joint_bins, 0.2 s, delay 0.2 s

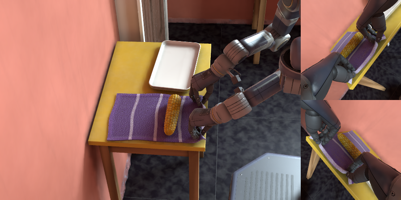R joints 56 24 -107 116 0 -72 36, 388 -14 767, 8 4 -100, 91 40 9, 1, tips 15 36 125, 21 51 126, 4 53 126, -13 47 122, -27 49 110. L joints -95 55 128 126 -1 -68 -71, 368 131 767, 9 -2 -100, -96 28 -9, 0, tips 15 -37 125, 20 -52 126, 3 -49 126, -12 -47 122, -28 -49 109. Torso joints 511. Base. Camera 224 1228 2008, 20 -69 -70, -97 -21 -7

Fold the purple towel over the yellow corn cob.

139 135 103 140 119 123 144 0 128 128 128 128 128 128 128 128 128 128 128 128 128 128 128 127 147 148 138 142 130 104 1 128 128 128 128 128 128 128 128 128 128 128 128 128 128 128 127 128 128 128
